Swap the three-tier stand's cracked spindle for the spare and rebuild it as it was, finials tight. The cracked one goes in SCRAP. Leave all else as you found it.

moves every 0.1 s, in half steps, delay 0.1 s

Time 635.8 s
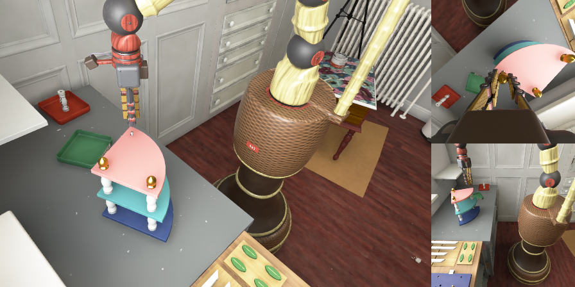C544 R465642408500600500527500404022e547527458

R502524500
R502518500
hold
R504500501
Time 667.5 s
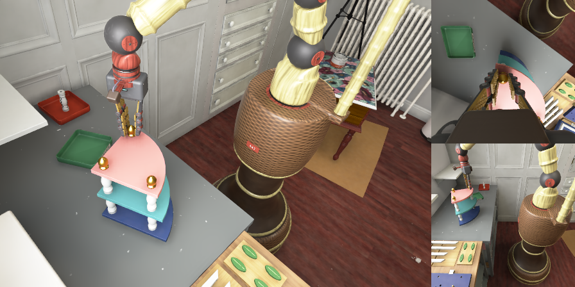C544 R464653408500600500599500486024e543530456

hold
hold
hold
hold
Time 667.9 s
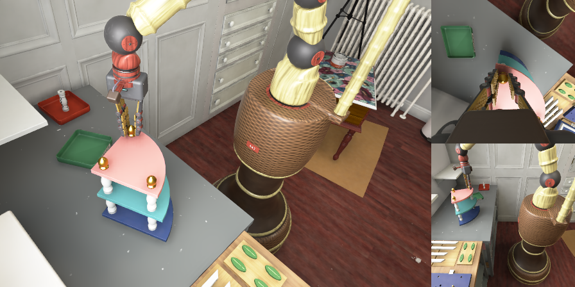C544 R464653408500600500599500486023e543530456

hold
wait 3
R502500500500502502500
R502504499
R502508499500508502500
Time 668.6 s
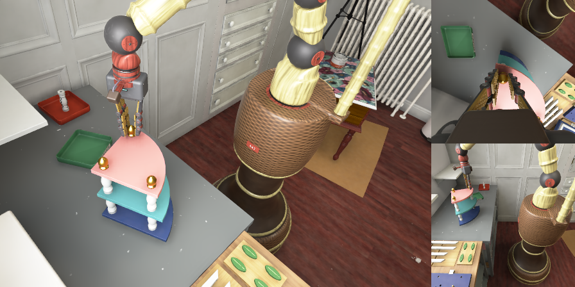C544 R464653408500600500599500486022e543530456

R502508499500520502500
R502508499500534500500
R502508499500542500500
R502508499500540500500
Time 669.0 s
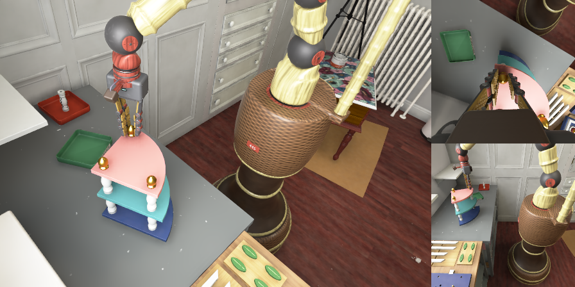C544 R464653408500600500596500474022e542531455

R502508499500532502500
R502508499500520502500
hold
R502508500498504500500
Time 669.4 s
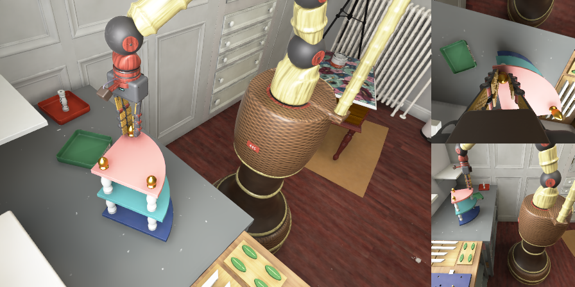C544 R464653408500600501589501454022e543531455

hold
hold
R502508499500508500500
R502508499500514500500
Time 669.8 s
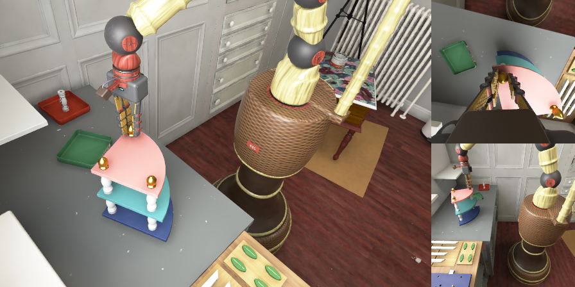C544 R464653408500600500588500453022e542531455

R502508499500524502500
R502508500498530501500
R502508500498528501500
R502508500500520500500
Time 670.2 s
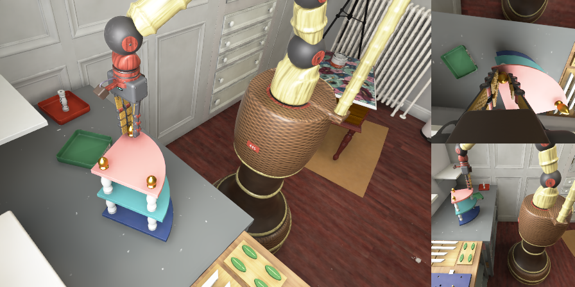C544 R464653408500600500582500442023e542531455

hold
hold
hold
R502504500500502502500
R504500501
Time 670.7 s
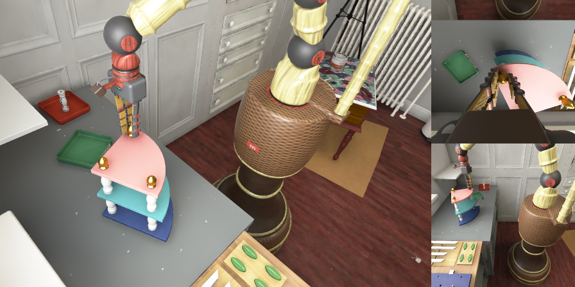C544 R464653408501600500577500436022e542531455

R503498503
R503496503
hold
hold
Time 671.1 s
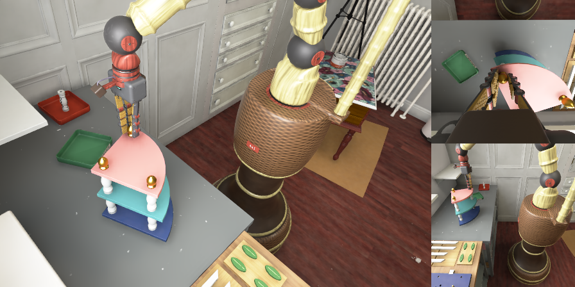C544 R464653408500600500577500436022e543530455

hold
hold
R503494505
hold
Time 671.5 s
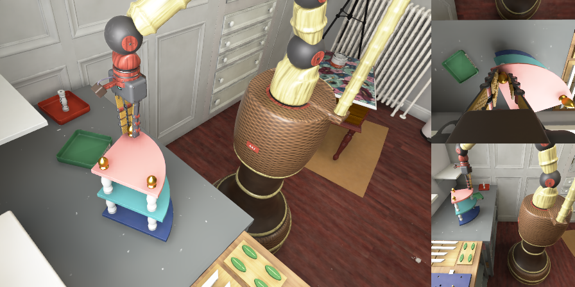C544 R464653408500600500576500436022e543530456

hold
hold
R501494502502500500512
hold
hold
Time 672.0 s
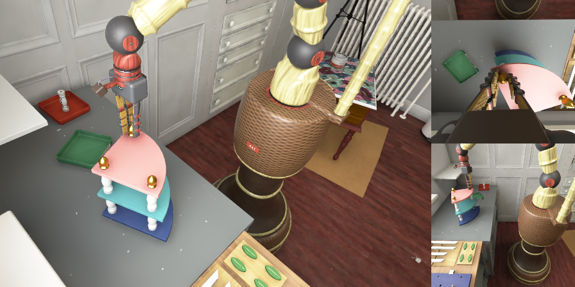C544 R465653408500600500576500435022e543530456

hold
hold
hold
hold
